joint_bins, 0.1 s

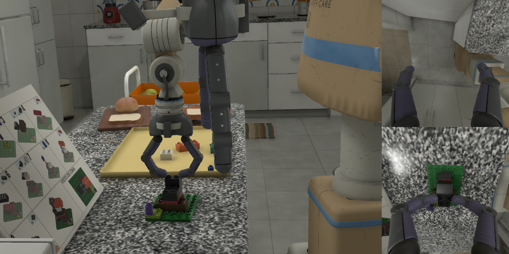R joints 86 11 -111 89 -68 -4 0, 373 -136 69, 0 0 -100, -98 22 0, 25, tips 0 -22 130, 0 19 130. L joints 142 -11 124 113 49 37 -101, 334 425 323, 0 0 -100, 0 -100 0, 126, tips 0 75 146, 0 -74 147. Torso joints 532. Base. Camera 383 943 473, -5 -96 -26, -100 6 -4

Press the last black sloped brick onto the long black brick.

130 129 129 130 127 129 129 90 128 128 128 128 128 128 128 128 128 128 128 128 128 255 128 128 128 128 128 128 128 128 128 128
